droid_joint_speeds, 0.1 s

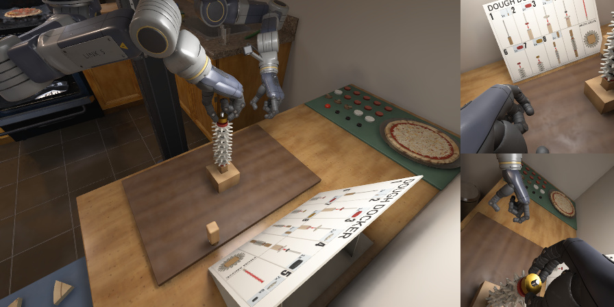R joints 25 92 -75 75 107 -74 -32, 521 -10 282, -1 -1 -100, 16 99 -1, 20, tips 14 30 123, 24 66 125, 6 64 124, -10 40 62, -21 40 55. L joints 80 80 -101 120 63 -44 56, 439 192 159, 0 -41 -91, -100 0 0, 30, tips 16 -16 107, 16 -78 108, 6 -44 74, -10 -40 66, -22 -39 59. Torso joints 586. Base. Camera 878 -225 584, -57 39 -72, 55 84 2

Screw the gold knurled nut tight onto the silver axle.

[0.22, 0.46, -0.43, 0.73, -0.81, 0.62, 2.45, 0.94, 0.001, 0.010, -0.001, -0.005, -0.018, -0.002, 0.002, -0.020, 0.002, 0.001, 0.005, -0.012, 0.000, 0.000, 0.000, -0.01, 0.01, 0.01, 0.00, 0.01, -0.01, 0.01, 0.69, 0.000, 0.000, 0.000, 0.000, 0.000, 0.000, 0.000, 0.000, 0.000, 0.000, 0.000, 0.000, 0.000, 0.000, 0.000, -0.005, 0.000, 0.000, 0.00]
